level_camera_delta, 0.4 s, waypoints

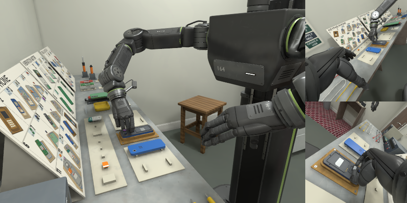R -88 328 624, 10 99 4, 36 0 -93, 6, tips 14 25 90, 15 52 91, 5 36 58, -8 34 51, -17 34 46. L 151 217 363, -13 91 40, 97 21 -14, 81, tips 13 10 103, 18 -89 104, 3 -90 105, -11 -90 102, -24 -88 86. Base. Camera 353, -1 34 94, 100 3 0

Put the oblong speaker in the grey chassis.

R501502503500500499498t500502499i500499499m500500500r500500500l500500500 L500500500 B500500500
